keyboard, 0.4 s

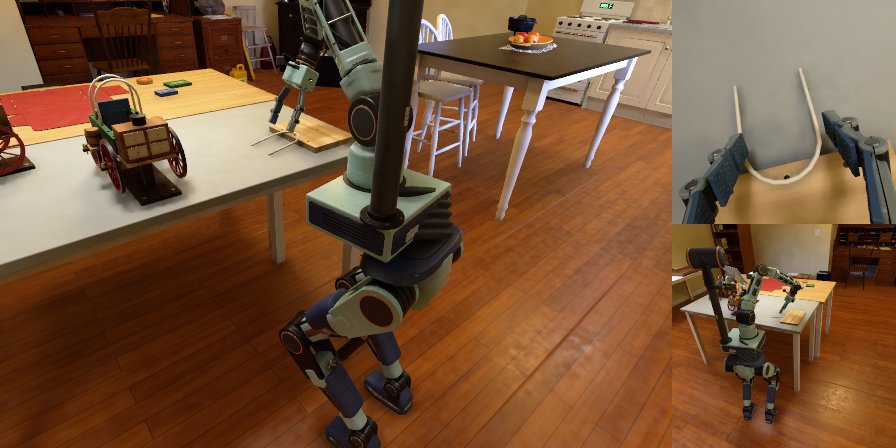R -158 430 1272, -37 87 -34, -68 0 74, 84. Base. Camera 1320, 2 54 84, 100 -3 0

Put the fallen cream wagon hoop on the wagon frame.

> d7 f12 s7 k10 j11 z38
